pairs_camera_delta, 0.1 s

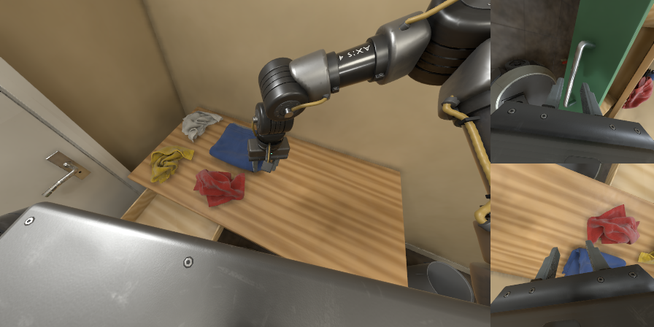R 63 13 542, 0 56 83, -100 7 -5, 51. L -466 499 635, 30 -13 94, 30 -93 -22, 33. Base. Head 12 56. Camera 1534, 0 -56 -83

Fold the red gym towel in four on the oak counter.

R: position x=+0 y=+0 z=+0 | L: position x=-5 y=-5 z=-18 rotation rx=-3.4 ry=-1.3 rz=+0.8 grip=+3 | base forward=+0 left=+0 turn_left=+0.0 | head pan=+0.1 tilt=-0.2
